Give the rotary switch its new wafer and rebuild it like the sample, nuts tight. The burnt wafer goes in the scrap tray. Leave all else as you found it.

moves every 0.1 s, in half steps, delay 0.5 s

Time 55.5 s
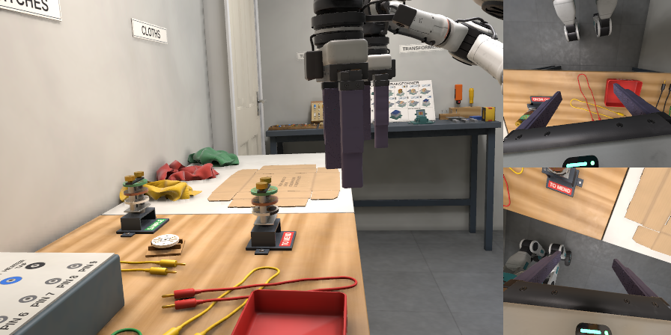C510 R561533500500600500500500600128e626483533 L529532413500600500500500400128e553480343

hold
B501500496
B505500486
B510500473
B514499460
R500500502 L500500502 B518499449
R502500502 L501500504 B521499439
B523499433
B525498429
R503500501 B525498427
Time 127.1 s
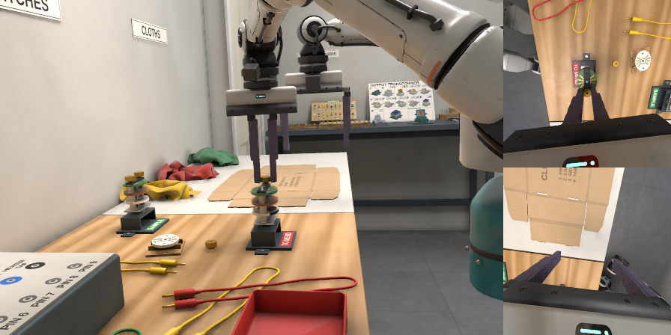C510 R535539532500600500598500483128e610477531 L503545477500600501400500502023e517464404

L500500500500616500500
L500500500500618500500
L500500500500618500500
L500500500500616500500
L500500500500616500500e489516499
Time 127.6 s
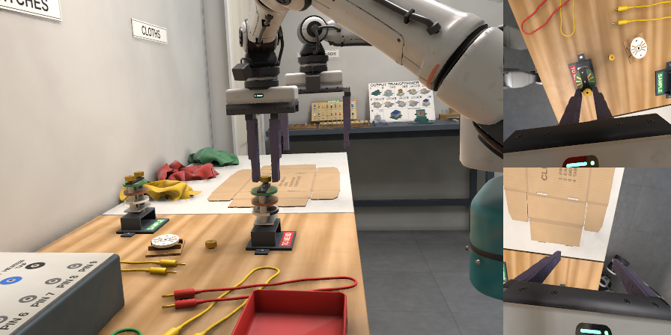C510 R535539532500600500598500483128e610477531 L504545477500600500407500537027e515465403

L500500500500616500500
L500500500500616500500
L500502500500616500500
L500500500500618500500
L500500500500618500500
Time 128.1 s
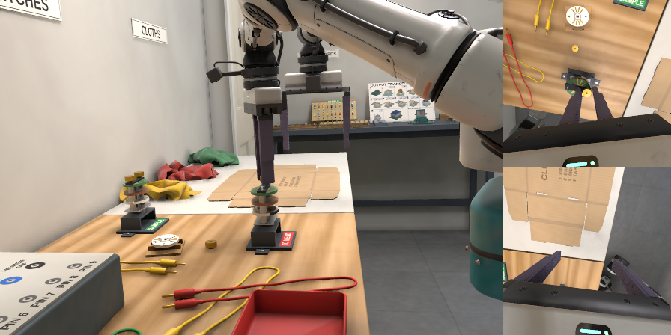C510 R535539532500600500598500483128e610477531 L504545477500600500492500600027e509472402

L500500500500616500500e493512501
L500500500500616500500
L500500500500616500500
L500502500500616500500
L500500500500618500500
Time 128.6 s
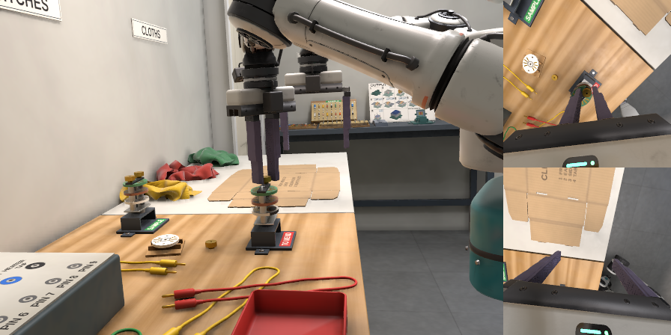C510 R535539532500600500598500483128e610477531 L504545476500600500586500550027e506477402

L500500500500618500500
L500500500500616500500e497508502
L500500500500616500500
L500500500500618500500
L500500500500618500500
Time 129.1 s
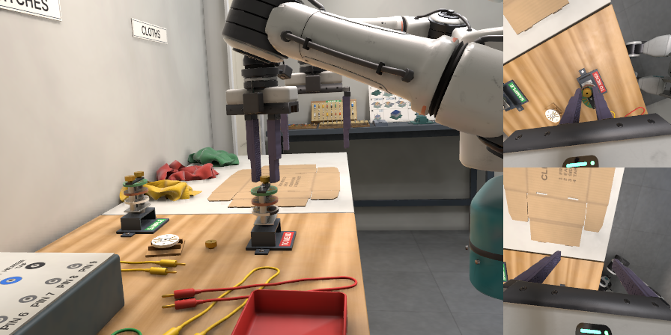C510 R535539532500600500598500483128e610477531 L503545477500600500576500435027e503482401

L500500500500616500500
L500500500498616501500
L500500500498608501473
L501502502500568500500
L500500500
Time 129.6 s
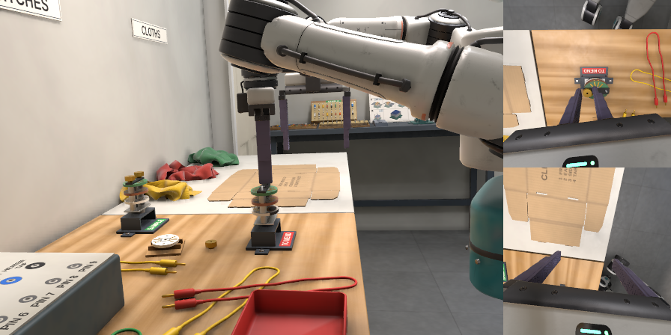C510 R535539532500600500598500483128e610477531 L503545477500600500486500401027e502485401

hold
L500500500500500500500
hold
hold
L500500500500450500500e503488498
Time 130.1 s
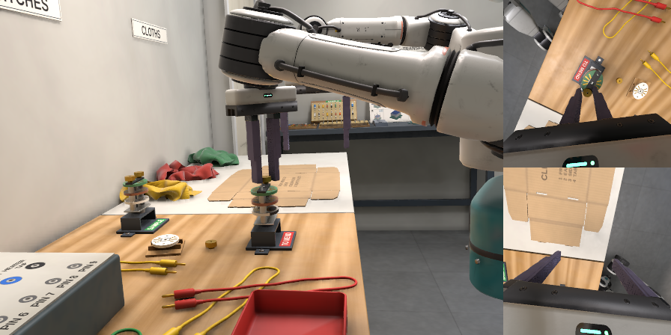C510 R535539532500600500598500483128e610477531 L503545477500600500411500455019e502488402

L500500500500400500500
L503500500500384500500
L503500500500384500500
L503500500500384500500
L501500502500384500500
L501500502500382500500e507482499
L501500502500382500500
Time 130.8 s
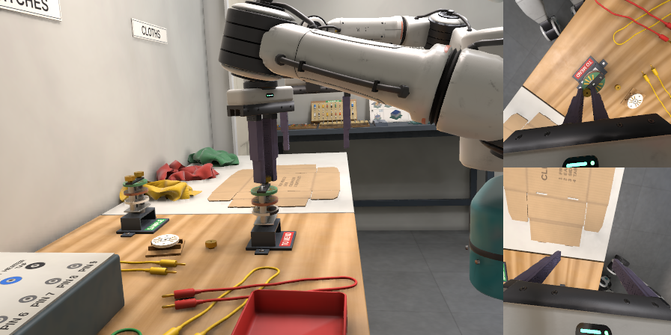C510 R535539532500600500598500483128e610477531 L503545477500600500432500426018e502487402

L501500502500384500500
L501500502500384500500
L501500502500382500500
L501500502500382500500
L501500502500384500500e511480501
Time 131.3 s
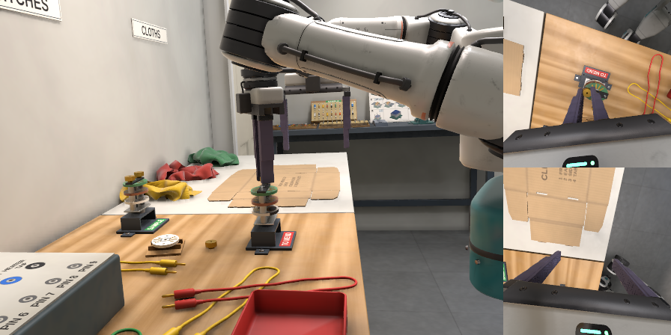C510 R535538532500600500598500483128e610477531 L503545476500600500537500407018e503483402

L501500502500384500500
L501500502500382500500
L500500503500382500500
L500500503500384500500
L500500503500384500500
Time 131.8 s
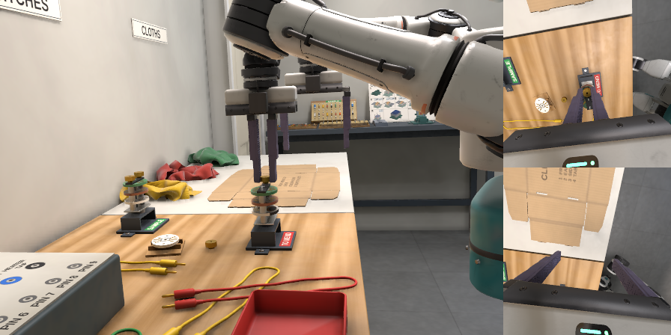C510 R535539532500600500598500483128e610477531 L503545476500600500600500493018e505480401

L500500503500384500500e516476500
L498500501500384500500
L498500501500382500500
L500500500500382500500
L500500500500384500500
